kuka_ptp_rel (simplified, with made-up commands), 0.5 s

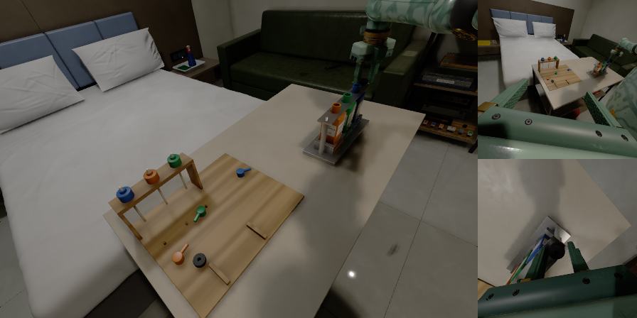R joints -51 50 84 40 91 -104 -150, -119 -788 165, 0 -1 -100, -100 -7 0, 39. L joints 38 51 -25 125 -93 69 -54, 395 108 425, 14 -93 -35, -99 -13 -6, 110. Torso joints 433. Base. Camera 350 -117 509, -1 -74 -67, -99 12 -12

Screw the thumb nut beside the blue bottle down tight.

R: PTP_REL {A1 -0.09, A2 -0.04, A3 0.15, A4 -0.09, A5 0.10, A6 0.01, A7 6.53}
R: GRIP(0.0)
L: PTP_REL {A1 -0.08, A2 0.06, A3 0.08, A4 0.08, A5 0.05, A6 -0.03, A7 0.00}
